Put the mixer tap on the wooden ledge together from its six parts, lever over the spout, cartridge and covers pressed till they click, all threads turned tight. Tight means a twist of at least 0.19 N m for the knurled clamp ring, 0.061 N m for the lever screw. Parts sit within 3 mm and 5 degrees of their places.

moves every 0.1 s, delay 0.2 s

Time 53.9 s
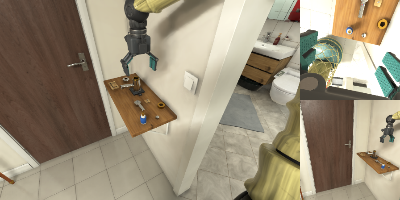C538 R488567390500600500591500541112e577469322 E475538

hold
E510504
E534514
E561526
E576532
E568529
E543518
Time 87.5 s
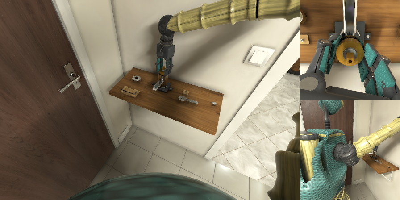C547 R518611416500600500435499576047e604514343 E496547

R498500500500555500500
R498500500500555500500e480480495
R498500500500554500500
R498500500500555500500
R498500500500556500500e474479493
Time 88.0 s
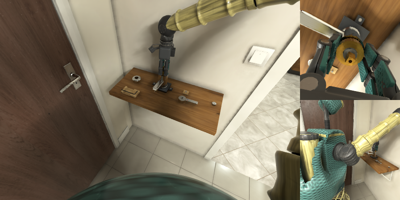C547 R519611416500600500532500595047e595503340 E496547

R498500500500557500500
R498499500500557500500e469479492
R498499500500557500500
R498499500500557500500
R498499500500556499500e463483492
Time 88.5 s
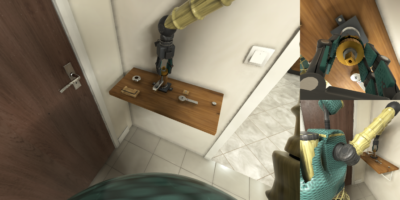C547 R518611416500600500599500516047e581491336 E496547

R499499500500557499500
R499499500500556500500
R499499500500556499500
R499499500500556499500e456490491
R499499500500556499500
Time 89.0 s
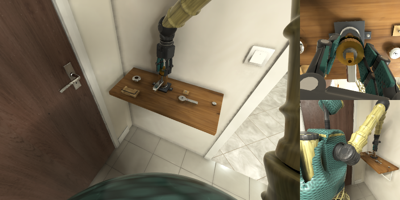C547 R518611416500600500560500420047e560481331 E496547

R499499500500556499500
R499499500500553499500e457498491
R499499500500544499500
R499499500500532499500
R499499500500517499500
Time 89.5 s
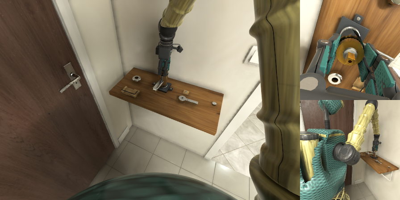C547 R519611416499600500462500408047e537478326 E496547

hold
hold
R499499500500499500515
hold
hold
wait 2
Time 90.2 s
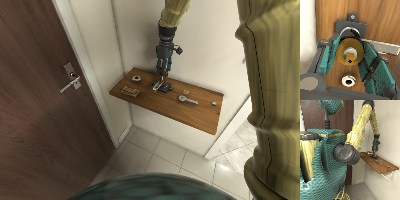C547 R518611416500600500442500419047e529478325 E496547

hold
R500500499500493500500
R501500499500471500500e525499505
R501500500500452500500
R501500500500445500500
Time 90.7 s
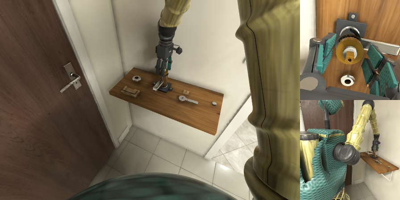C547 R518611416500600500446500416062e530478325 E496547

R500500500500444500500e546504510
R499500500499444500500
R500500500499445501500
R500500500500445501500e543512509
R500499500500444500500
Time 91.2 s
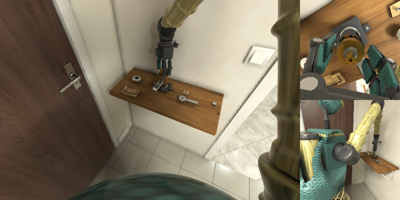C547 R518611416501600500543500410062e553480330 E496547

R499500499500444500500
R499501499499444500500e539519510
R500500500499444500500
R501500501500445501500
R499500500500445501500e533522509
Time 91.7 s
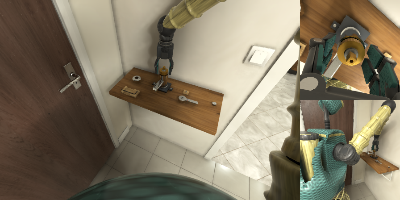C547 R518611416501600500600499496062e575487335 E496547

R499500499500444500500
R500501500500444500500e527523508
R499501500499445501500
R499500499499445501500e522523507
R500500499500447500500
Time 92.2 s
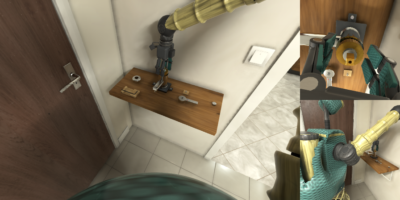C547 R518611416500600500551499586062e592500339 E496547

R500500500500447500500e518521506
R499500500500447500500
R500501500500446501500
R500500499500447501500e514520504
R499500499500448500500
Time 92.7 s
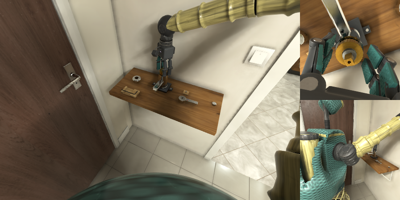C547 R518611416500600500460500592062e602511343 E496547

R499500500500449500500e511518504
R499500500500455500500
R500500500500462500460
R500500499500476500460
R499500500500491500460
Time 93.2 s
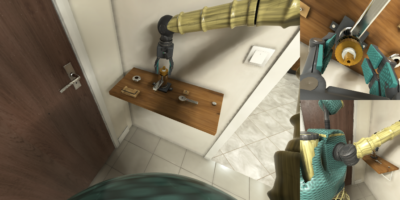C547 R518611416500600500400500508062e608521345 E496547

R499500500500498500460
R498500500500501501490
R498500500500516501490e500499500
R498500500500537500490
R498500500500549500500e492487497
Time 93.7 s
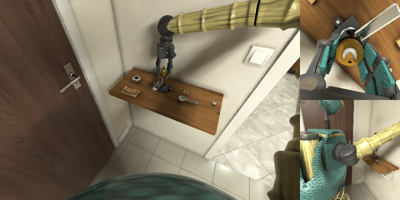C547 R518611416500600500401500487047e609522345 E496547

R498500500500552500500
R499500500500552500500
R499500500500553500500e489482496
R499500500500554500500
R499500500500554500500e485481495
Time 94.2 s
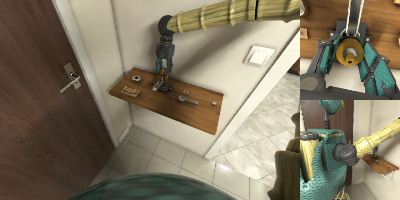C547 R518611416500600500419500558047e604514343 E496547

R498500500500554499500e484482495
R498500500500554499500
R498500500500554499500
R499500500500555499500e477478493
R499500500500556499500
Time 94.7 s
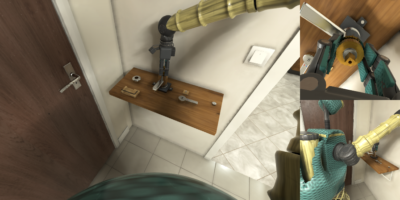C547 R518611416500600500508500600047e596504341 E496547

R499500500500557499500e472478493
R498500500500556499500
R498500500500556499500
R499499500500556499500e465480491
R499499500500556499500
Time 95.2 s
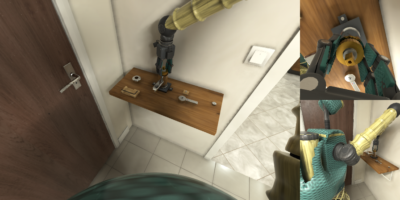C547 R518611416499600500595500531047e582492337 E496547

R499499500500555499500
R498499500500556499500e459485491
R498499500500556499500
R498499500500556499500
R498499500500556499500e455491491
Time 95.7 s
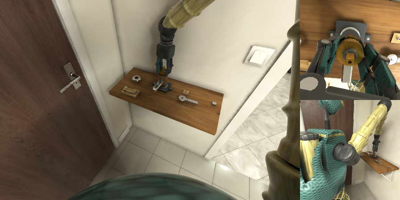C547 R519611416499600500572501430047e562482332 E496547

R498499500500556499500
R499499500499554499500
R498499500499546499500e463499493
R498499500500536499500
R499499500500520500500
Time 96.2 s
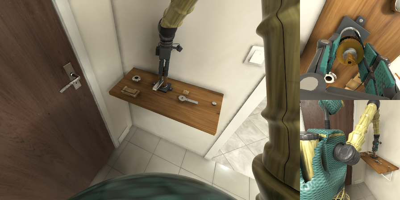C547 R518612416500600500473500404047e538478326 E496547

hold
hold
R499499500500499500515
hold
hold
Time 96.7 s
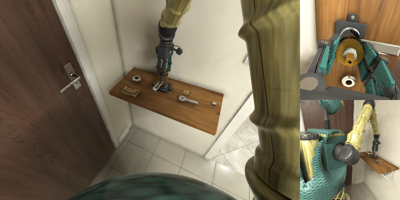C547 R519612416500600500442500419047e531478325 E496547

R500500500
R500500500500496500500
R500500500500476500500
R500500499499454500500e537500508
R501500499499445500500
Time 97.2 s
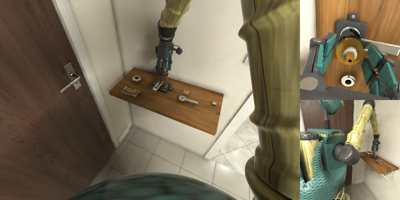C547 R518612416500600500444500417062e531478325 E496547

R501500500500445501500
R499500500500444501500e546508510
R499500500500444500500
R500500500500444500500e543513510
R500500500499445500500
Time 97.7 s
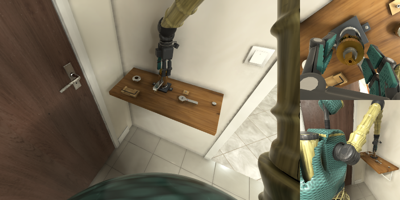C547 R518612416500600500529500404062e553480330 E496547

R500500500499445500500
R499500500500444501500e539519510
R499500499500444501500
R500500499500444500500e534522509
R499500500500445500500
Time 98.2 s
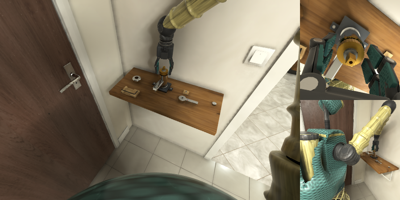C547 R518611416500600500598500481062e575488335 E496547

R500501500499445500500
R500501499499445500500e527523509
R499500500500444501500
R500500500500445501500
R500500499500447500500e519522506
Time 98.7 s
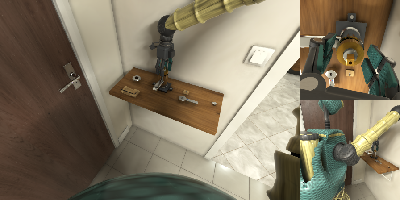C547 R518611416500600500555500584062e592500340 E496547

R499500499500446500500
R500501500500447501500
R499500500500447501500e514520505
R499500500500447500500
R500500500500447500500e511519505
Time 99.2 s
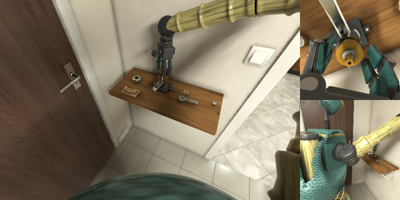C547 R518611416500600500454500589062e602511343 E496547

R500500500500448500500
R500501499500453500500e509516504
R499500499500461500500
R499500499500473500500
R499499500500488500500
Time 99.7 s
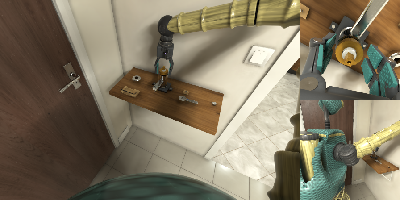C547 R518611416500600500402500519062e608521345 E496547

hold
hold
hold
R500500500500500500460
R500500500500500500460
R500500500500500500460
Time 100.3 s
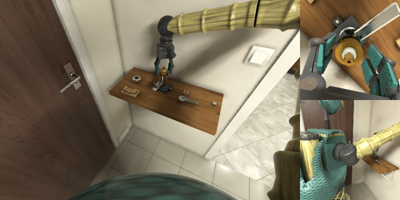C547 R518611416500600500401500486062e609523345 E496547

R499500499500500500460
R498500499500500500490
R498500499500500500490
R498500499500512500490
R498500499500533500500e496493499
R498500499500546500500
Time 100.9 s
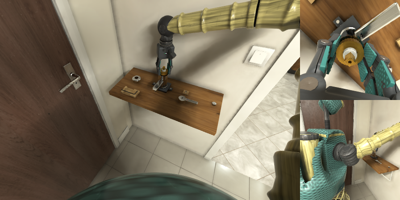C547 R518611416500600500401500486047e609523345 E496547

R498500499500551500500
R498500499500552500500e491485496
R498500499500552500500
R498500499500554500500e487482496
R498500499500554500500
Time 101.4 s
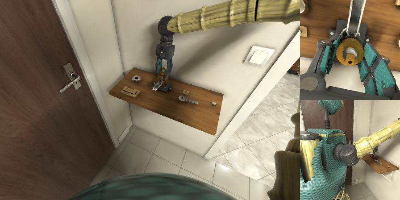C547 R518612417500600500416500555047e605516344 E496547

R498500500500553500500e484481495
R498500500500554499500
R498500500500554499500e481480495
R498500500500555499500
R498500500500556500500e476478493
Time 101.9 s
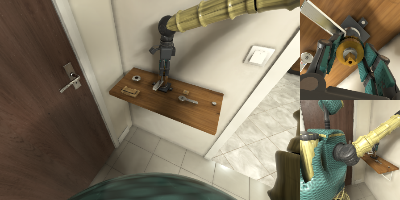C547 R518611416500600500513500599047e597505341 E496547

R498500500500557500500
R498500500500557499500e471478493
R498500500500557499500
R498500500500557499500
R498500500500557499500e464480491
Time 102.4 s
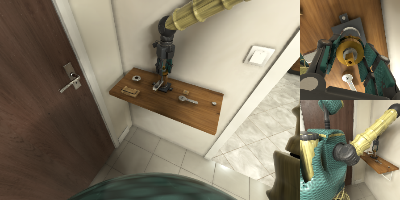C547 R518612416500600500593500536047e584494337 E496547

R499500500500556499500
R499500500500556499500
R499499500500556499500e458485490
R498499500500556499500
R499499500500556499500e455490490
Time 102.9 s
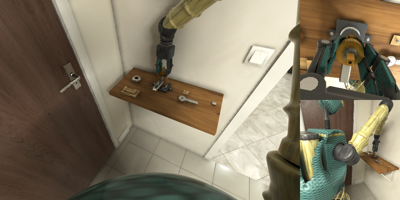C547 R518612416499600500576500434046e564483333 E496547

R499499500500556498500
R499499500500555499500e455495491
R499499500500548499500
R499499500500538499500e470500494
R499499500500523499500
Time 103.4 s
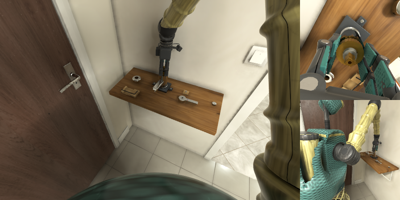C547 R519612416499600500478500402046e541478327 E496547

R499499500500509500500
hold
hold
R499499500500506500500
R499499500500510500500
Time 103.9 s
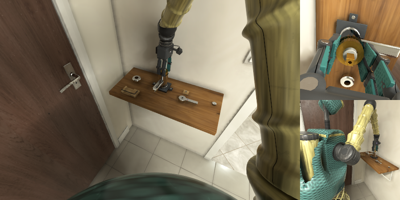C547 R518612416500600500444500417046e533478326 E496547

R499499500500507500500
hold
hold
R499499500500502500515
hold
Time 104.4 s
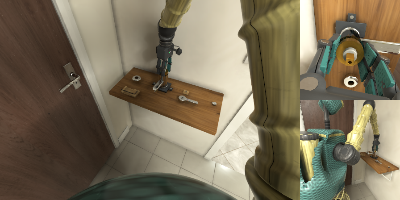C547 R518612416500600500438500422047e531478325 E496547

hold
hold
R501496500
R500489500
R491485502500500500512
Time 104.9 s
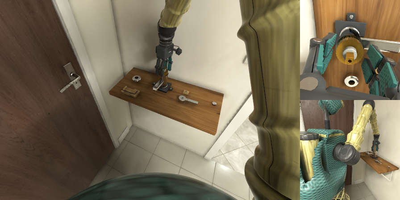C547 R518611416500600500437500423062e530478325 E496547

R477485507
R465490513
R457497516e479512508
R453503517
R454507517
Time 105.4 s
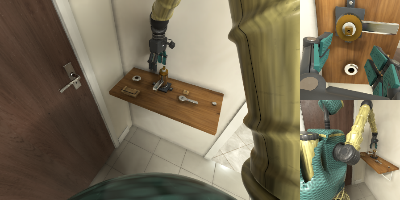C547 R509605420500600500436500423074e525478324 E496547

R455514515501499501500
R458521514
R465528513
R473534510
R483535506e491524515
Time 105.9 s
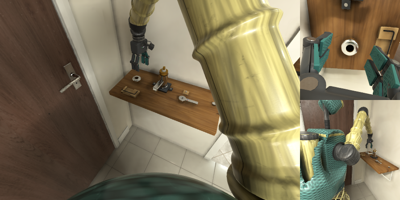C547 R483613429500600500437500422074e511491331 E496547

R492532503
R498523501
R499515500
R500508499
hold
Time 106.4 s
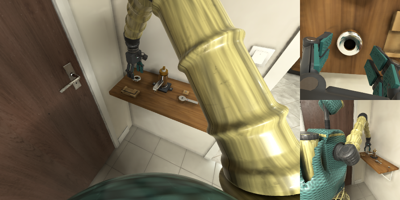C547 R476629432500600500437500422074e505503338 E496547

hold
hold
hold
R501505500
R503511499
R503516499
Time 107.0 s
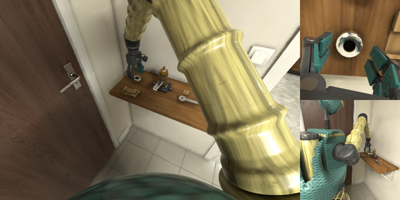C547 R476630432500600500437500422074e505504339 E496547

R502518499
R501514499
R500509499
R500504499
hold
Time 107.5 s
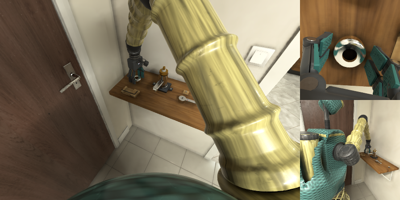C547 R477638432500600500437500422074e505508341 E496547

R500500500500500500460
R500500500500500500460
R500500500500500500460
R500500500500500500460
R500500500500500500490
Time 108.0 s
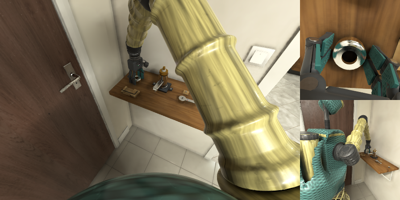C547 R477639432500600500437500422060e505508341 E496547

R500500500500500500490
R500500500500500500490
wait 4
R500492500
R500482500
R502469499e506483491
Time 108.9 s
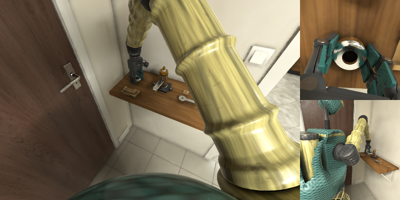C547 R477639432500600500437500422054e505508341 E496547

R504459498e509477487
R509453497e510473484
R514452495e512471483
R520455493e515471483
R527460491e518472482
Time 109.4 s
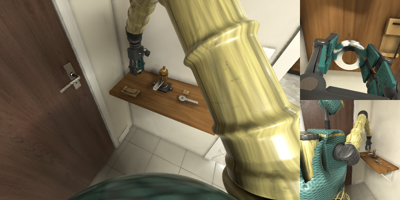C547 R480618431500600501437500422054e508498335 E496547

R535467488e522473483
R540474486e524474484
R543483484e526477486
R545491483e526480488
R545497483e525484490
